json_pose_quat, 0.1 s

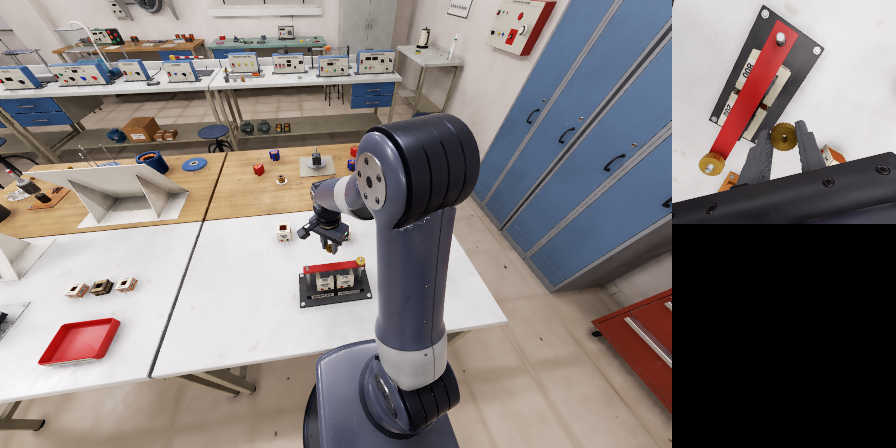R 442 103 166, 0 -1 -100, 66 75 -1, 27. Base. Head -8 48. Camera 19 143 750, 66 -9 -74, -14 -99 0
{"arm": {"position": [0.442, 0.103, 0.166], "rotation": [0.001, 0.354, 0.935, -0.006], "gripper": 0.027}, "base": [0.000, 0.000, 0.000], "head": [-0.139, 0.836]}

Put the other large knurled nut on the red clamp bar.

{"arm": {"position": [0.425, 0.129, 0.181], "rotation": [0.001, 0.173, 0.985, -0.002], "gripper": 0.000}}
